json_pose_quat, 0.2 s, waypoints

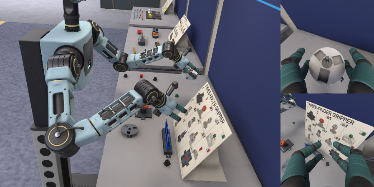R 512 -236 286, 61 47 -64, 61 -79 0, 27, tips 19 -22 131, 19 22 131, -19 21 131, -19 -22 131. L 659 272 242, 71 28 -64, 37 -93 0, 110, tips 19 63 131, 19 -63 131, -19 -52 134, -19 51 134. Base. Camera 341 -1059 837, 2 87 -50, 100 1 6
{"right": {"position": [0.512, -0.236, 0.286], "rotation": [0.137, -0.858, -0.291, -0.401], "gripper": 0.027, "thumb": [0.019, -0.022, 0.131], "index": [0.019, 0.022, 0.131], "middle": [-0.019, 0.021, 0.131], "ring": [-0.019, -0.022, 0.131]}, "left": {"position": [0.659, 0.272, 0.242], "rotation": [0.080, -0.890, -0.172, -0.414], "gripper": 0.110, "thumb": [0.019, 0.063, 0.131], "index": [0.019, -0.063, 0.131], "middle": [-0.019, -0.052, 0.134], "ring": [-0.019, 0.051, 0.134]}, "base": [0.000, 0.000, 0.000]}

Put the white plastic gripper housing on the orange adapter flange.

{"right": {"position": [0.511, -0.236, 0.312], "thumb": [0.019, -0.022, 0.130]}, "left": {"position": [0.659, 0.272, 0.269], "index": [0.019, -0.063, 0.132], "middle": [-0.019, -0.037, 0.136], "ring": [-0.019, 0.037, 0.135]}}
